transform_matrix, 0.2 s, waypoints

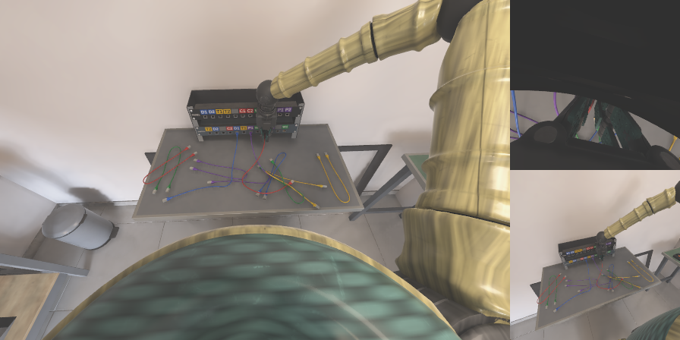R 749 -80 85, 11 0 -99, -4 -100 -1, 11. Base. Head -3 54. Camera 124 -4 673, 59 -3 -81, -5 -100 0
matrix: 0.992 -0.044 0.114 0.749 -0.044 -0.999 0.004 -0.080 0.114 -0.009 -0.993 0.085; gripper: 0.011
base: 0.000 0.000 0.000
head: -0.049 0.940

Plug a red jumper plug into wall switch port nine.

matrix: 0.992 -0.041 0.120 0.749 -0.041 -0.999 0.004 -0.079 0.120 -0.009 -0.993 0.085; gripper: 0.000
